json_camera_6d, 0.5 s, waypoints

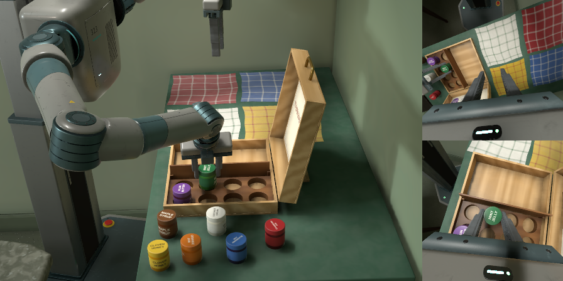R -11 86 1542, 1 52 86, 100 -9 4, 48. L 20 -273 1665, 5 85 52, 19 -52 83, 47. Base. Camera 1751, -5 -85 -52
{"right": {"position": [-0.011, 0.086, 1.542], "rotation": [-0.094, -0.851, 0.516, 0.996, -0.087, 0.038], "gripper": 0.048}, "left": {"position": [0.020, -0.273, 1.665], "rotation": [-0.980, -0.055, 0.190, 0.191, -0.520, 0.833], "gripper": 0.047}, "base": [0.000, 0.000, 0.000]}

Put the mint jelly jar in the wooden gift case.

{"right": {"position": [-0.010, 0.099, 1.549], "rotation": [-0.092, -0.849, 0.520, 0.996, -0.085, 0.037], "gripper": 0.042}, "left": {"position": [0.020, -0.274, 1.665], "rotation": [-0.979, -0.053, 0.195, 0.194, -0.520, 0.832], "gripper": 0.047}, "base": [0.000, 0.000, 0.001]}
